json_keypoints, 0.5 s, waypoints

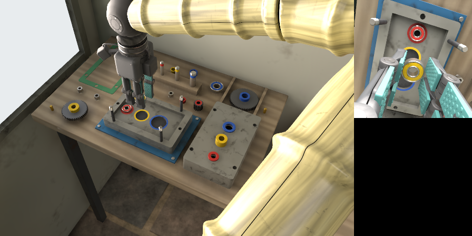R 657 -93 101, 0 -1 -100, 96 -28 1, 29. Camera 116 -295 707, 62 12 -77, 20 -98 0
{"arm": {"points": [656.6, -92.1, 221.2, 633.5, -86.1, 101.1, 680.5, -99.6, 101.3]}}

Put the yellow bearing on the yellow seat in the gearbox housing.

{"arm": {"points": [651.9, -92.6, 186.6, 642.1, -90.8, 66.6, 661.4, -96.1, 66.6]}}
